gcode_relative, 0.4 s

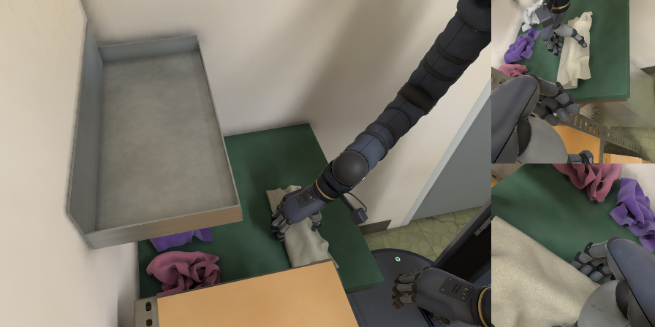R 465 -116 17, -3 0 -100, 100 -5 -3, 72, tips 15 4 124, 21 90 125, 4 91 126, -13 90 122, -28 91 108. L 340 151 143, 0 0 -100, -45 89 0, 45, tips 14 -17 124, 21 -77 125, 4 -77 125, -13 -78 122, -28 -79 110. Camera 713 286 818, -18 -62 -76, -96 28 -1

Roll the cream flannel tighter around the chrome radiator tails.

T1 G91 G1 X-2.0 Y-0.3 Z-3.3 A-0.1 B-2.5 C0.0 S83.0
T1 M100 (thumb) 0.0 -4.2 0.1
T1 M100 (index) 0.1 3.7 0.1
T1 M100 (middle) 0.0 4.1 -0.1
T1 M100 (ring) 0.9 4.1 0.1
T1 M100 (little) -1.0 6.3 -2.6
T2 G91 G1 X0.0 Y0.0 Z0.0 A0.0 B0.0 C0.0 S45.3
